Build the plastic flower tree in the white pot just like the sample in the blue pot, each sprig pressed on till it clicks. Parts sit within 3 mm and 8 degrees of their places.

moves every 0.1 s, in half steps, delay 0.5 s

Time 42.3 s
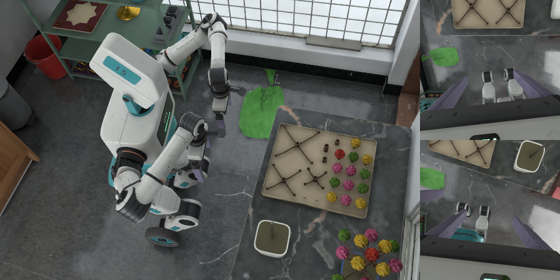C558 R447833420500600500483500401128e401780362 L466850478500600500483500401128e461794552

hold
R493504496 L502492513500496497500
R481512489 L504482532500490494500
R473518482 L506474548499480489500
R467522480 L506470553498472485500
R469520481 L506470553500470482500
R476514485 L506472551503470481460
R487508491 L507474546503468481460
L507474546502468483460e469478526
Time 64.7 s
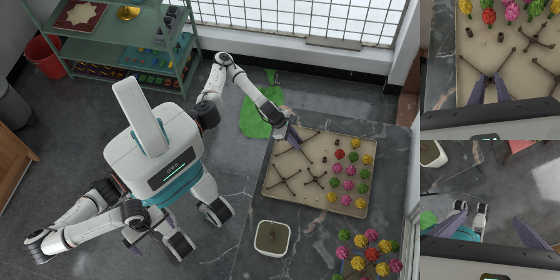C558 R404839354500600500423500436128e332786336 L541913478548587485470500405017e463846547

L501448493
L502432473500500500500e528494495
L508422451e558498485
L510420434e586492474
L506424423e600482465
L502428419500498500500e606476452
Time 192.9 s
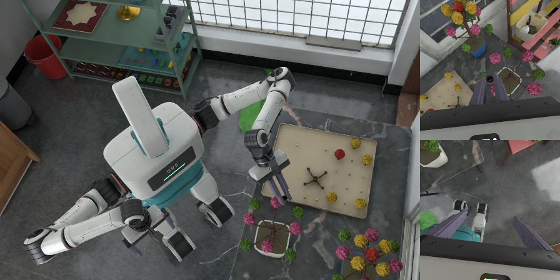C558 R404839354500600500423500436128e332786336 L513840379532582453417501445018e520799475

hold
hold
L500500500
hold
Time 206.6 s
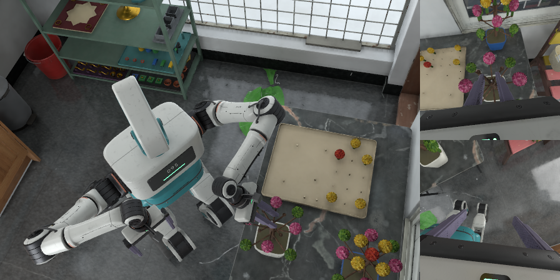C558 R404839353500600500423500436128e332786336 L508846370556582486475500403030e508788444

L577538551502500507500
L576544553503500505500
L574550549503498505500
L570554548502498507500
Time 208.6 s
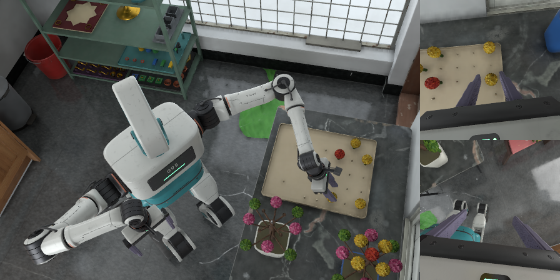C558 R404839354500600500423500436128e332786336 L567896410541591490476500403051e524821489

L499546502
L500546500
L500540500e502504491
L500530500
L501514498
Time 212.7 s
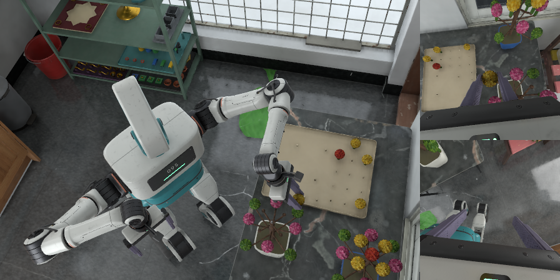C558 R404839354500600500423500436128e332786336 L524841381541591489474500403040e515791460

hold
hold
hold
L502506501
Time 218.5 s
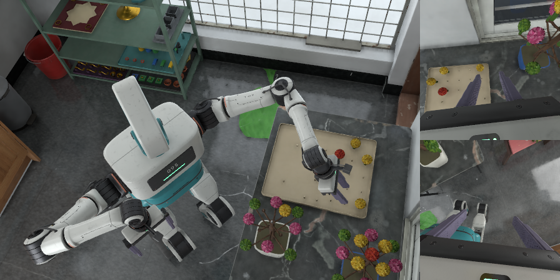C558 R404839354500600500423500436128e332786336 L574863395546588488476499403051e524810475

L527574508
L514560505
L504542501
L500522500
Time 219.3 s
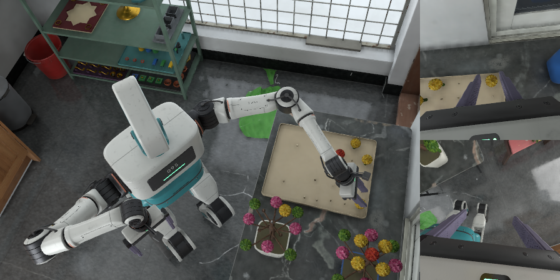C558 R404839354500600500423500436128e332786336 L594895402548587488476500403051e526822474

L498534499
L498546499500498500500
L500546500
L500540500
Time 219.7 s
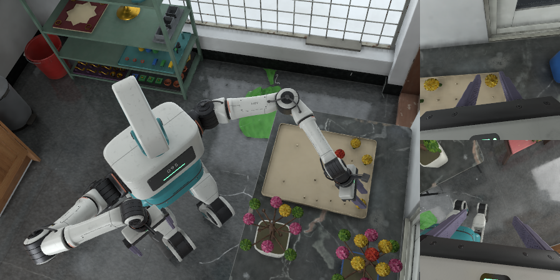C558 R404839354500600500423500436128e332786336 L594896402549587488476500403051e526822474

L500530500
L498516499
hold
hold
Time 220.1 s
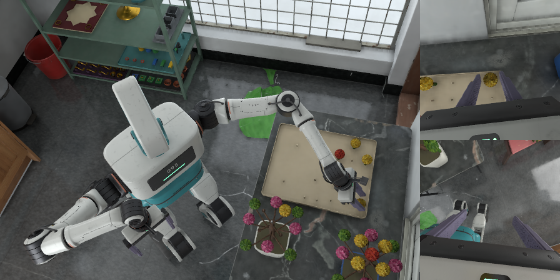C558 R404839354500600500423500436128e332786336 L594905401549587489477500403051e526826472

L500500500500500500460
L500500500500500500460
L500500500500500500460
hold
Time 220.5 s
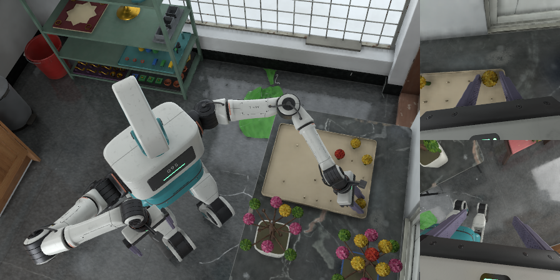C558 R404839354500600500423500436128e332786336 L594909401549587489477500403051e527827472

L500500500500500500460
hold
hold
hold
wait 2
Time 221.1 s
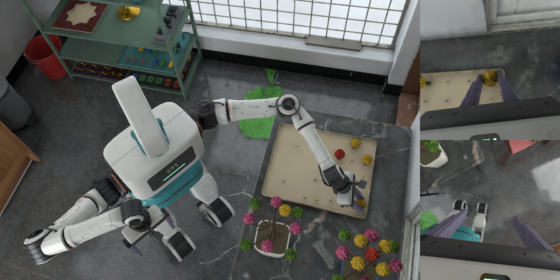C558 R404839354500600500423500436128e332786336 L594909401549587489477500403040e527827472

hold
L500476500
L496450499
L481430491
L465422483e496462507
L453418475500500500500e496462502
L444420470e495466496
L438426467502502501500e494466492
L435428465e493464486
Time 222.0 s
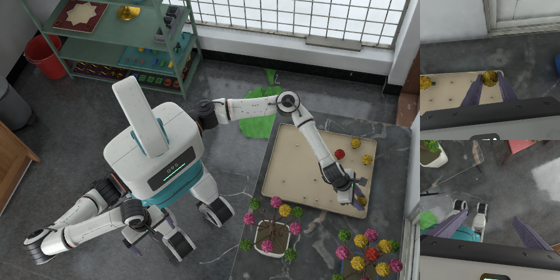C558 R404839354500600500423500436128e332786336 L592900400549586488477500403040e526824474

L432430465
L432430465
L431434464
L429434462500502500500
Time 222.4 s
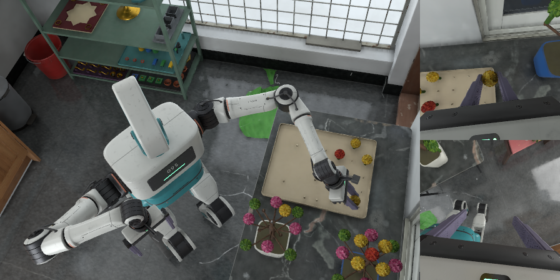C558 R404839354500600500423500436128e332786336 L580882394549586488476500403040e525816474

L429436462
L428436461
L426438460
L428438461e474458456
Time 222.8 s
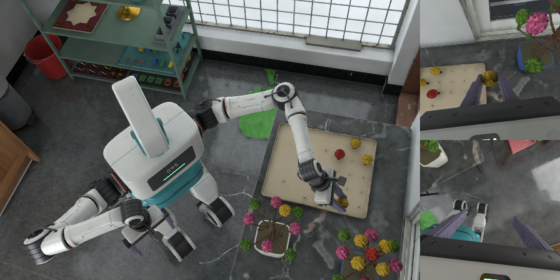C558 R404839354500600500423500436128e332785336 L565867386549586488476500403040e523808469

L427440462e470458455
L425442461e469462454
L422446459500502500500e465464451
L421448457
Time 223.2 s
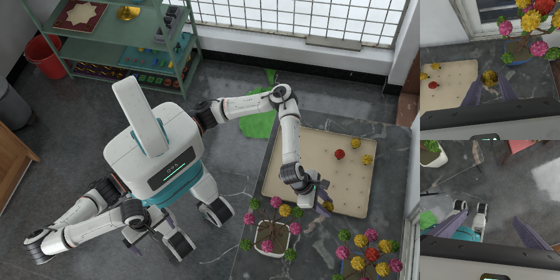C558 R404839354500600500423500436128e332785336 L549852377549586487475500403040e520801461

L419454456
L419464456
L427492462
L441520470
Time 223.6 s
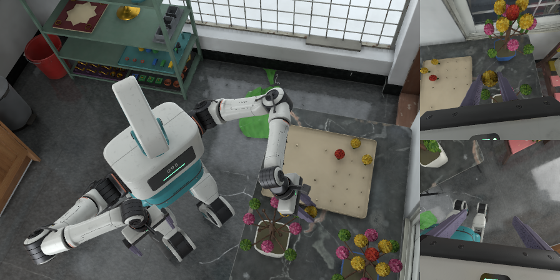C558 R404839354500600500423500436128e332785336 L533840368549586487474500403040e513792450

L468536482
L490534494
L500522500
hold
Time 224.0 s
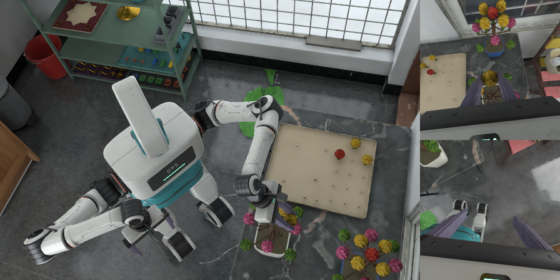C558 R404839354500600500423500436128e332786336 L515833359549586487474500403040e504787439

hold
hold
L500508497500500503500
L500514497499500504500
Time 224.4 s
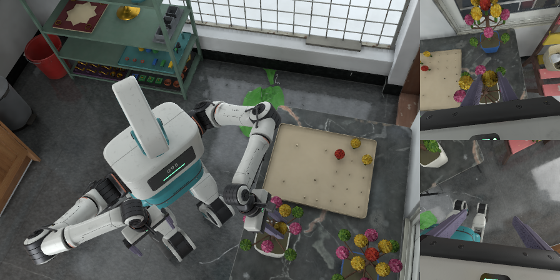C558 R404839354500600500423500436128e332786336 L511839357549586487474500403040e504789436

L501516498
L500514500
L500514500
L500512500503500503500
L500512497505500504500
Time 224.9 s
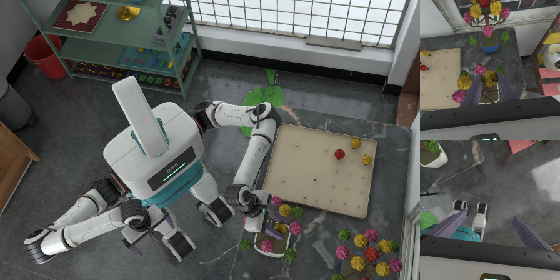C558 R404839354500600500423500436128e332786336 L511841356547587487474499403040e504790436

L500510497507500504500
L498506499
hold
hold
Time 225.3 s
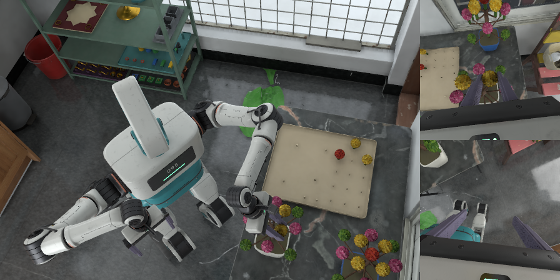C558 R404839354500600500423500436128e332786336 L511844356546588487474500403040e505791435

hold
L501506498503500503500
L501514498507500504500
L500518500507500504500
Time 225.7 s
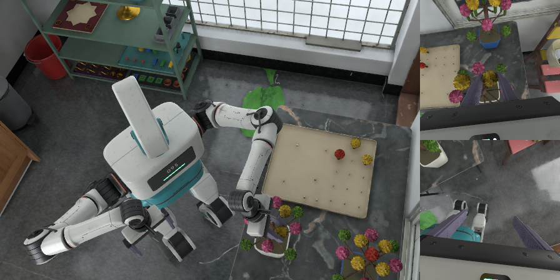C558 R404839354500600500423500436128e332786336 L511845356545589490474502403040e504792434

L500522500505502504500
L500526500505502504500
L500528503505500504500
L499526502
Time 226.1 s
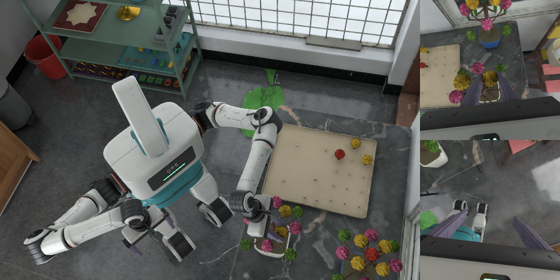C558 R404839354500600500423500436128e332786336 L511846356544590492474504403040e504792432

L499524502
L499514502500500503500
L499500502496500499500
L499490504485500492500
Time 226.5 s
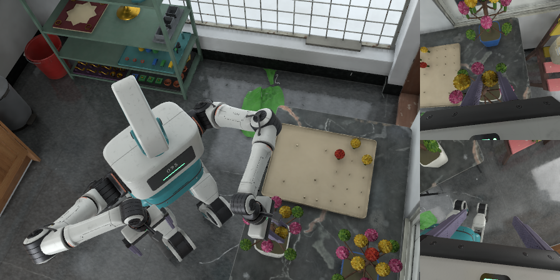C558 R404839354500600500423500436128e332786336 L511847356543590494474506404040e504793431

L496484507475500489500e516482543
L498488506481500491500
hold
hold
L503504497509500505500
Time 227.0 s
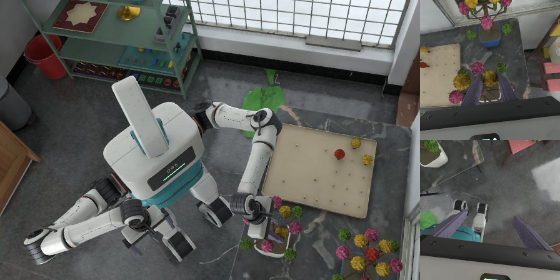C558 R404839354500600500423500436128e332786336 L511846356545589491474504404040e505792434

L504508495512500508511
L503508497508500507500
hold
hold
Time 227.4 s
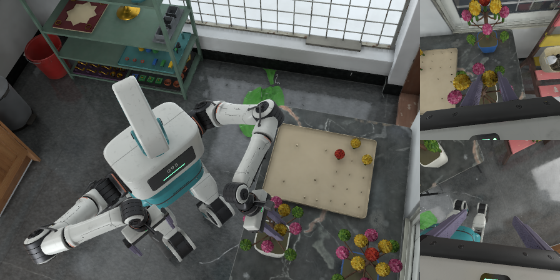C558 R404839354500600500423500436128e332786336 L511844357549585482474495404040e506790438

hold
hold
L500476500
L503452503
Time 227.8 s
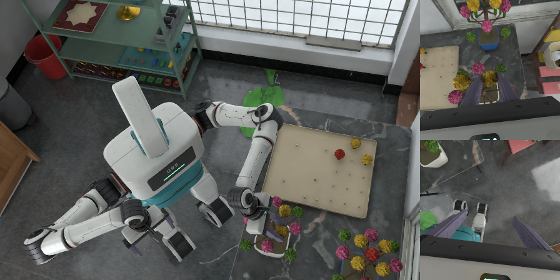C558 R404839353500600500423500436128e332786336 L511845356545588487474499403051e505791436

L511436512
L526438525
L548466545
L567498561
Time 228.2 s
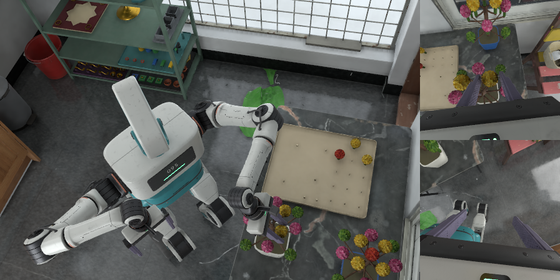C558 R404839354500600500423500436128e332786336 L511843356546588487474499403051e505791436

L574520567
L574528567501500498500
L571534567e535522573
L570536566501498498500
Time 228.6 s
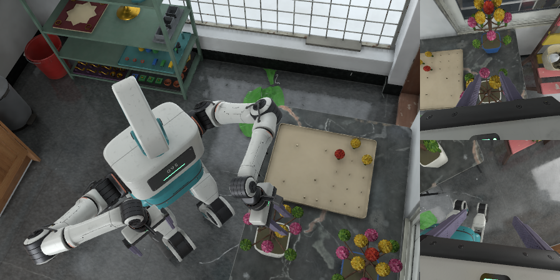C558 R404839353500600500423500436128e332786336 L517832362546588487474499403051e506787442

L570536566
L571538565
L571540565
L570540563
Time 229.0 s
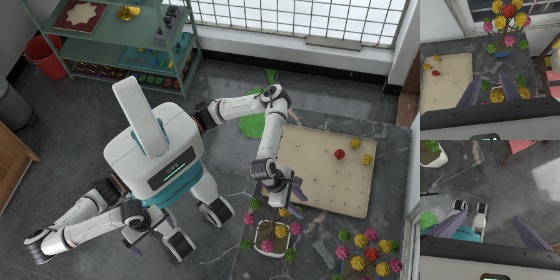C558 R404839354500600500423500436128e332786336 L533837377546588487474499404051e515792459

L568540565500498497500
L568542565
L568542565
L568542562e497530553
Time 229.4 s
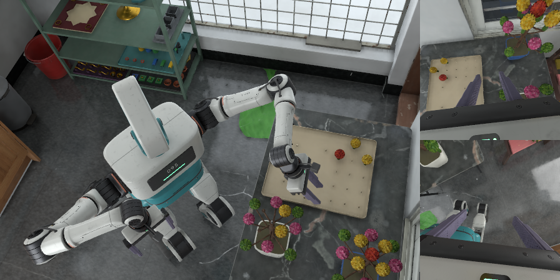C558 R404839354500600500423500436128e332786336 L549846392546588487474499403051e521800474

L568544562
L570542563
L567546563501498498500
L567546563
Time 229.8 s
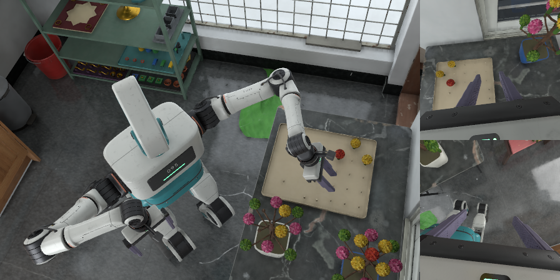C558 R404839354500600500423500436128e332786336 L564855406547587487475499403051e522810488

L567546563
L567548563498498499500
L567548561
L565550559
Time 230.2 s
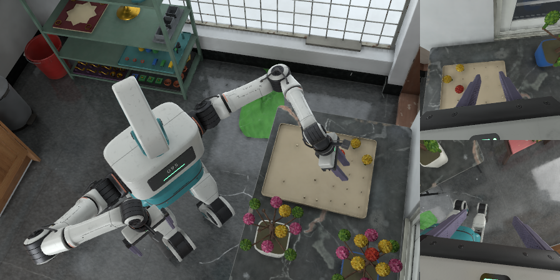C558 R404839354500600500423500436128e332786336 L579865420547587488475500403051e521817498

L563552558
L561554558
L553556552500500497500e499502502
L544556541e503502497
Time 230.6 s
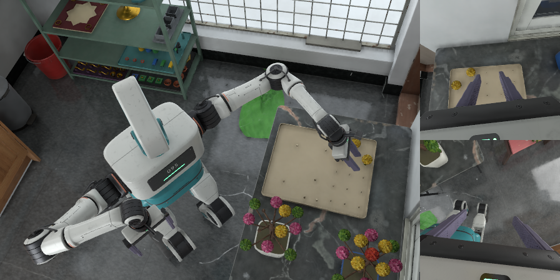C558 R404839354500600500423500436128e332786336 L593876434548587488476499403051e519823504

L527546521
L509540508
L502522501
hold
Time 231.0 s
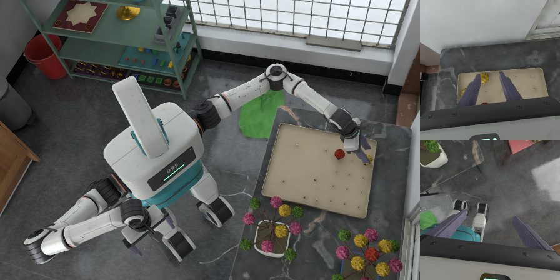C558 R404839354500600500423500436128e332786336 L606888447548587488476500403051e519825506

hold
L498516499
L498534499
L497546500502500501500
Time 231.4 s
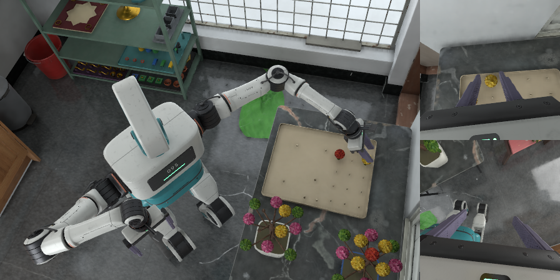C558 R404839354500600500423500436128e332786336 L610896450549587488476500403051e519826505

L500546500
L500540500
L500530500
L500516500
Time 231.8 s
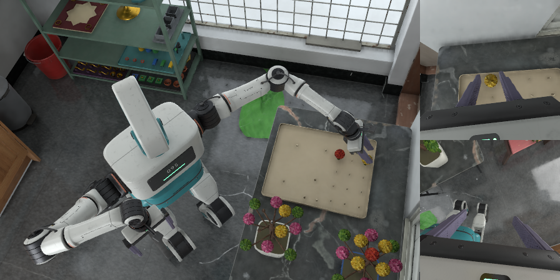C558 R404839354500600500423500436128e332786336 L610900450549587488476500403051e519827504

hold
hold
L499500502500500500460
L500500500500500500460
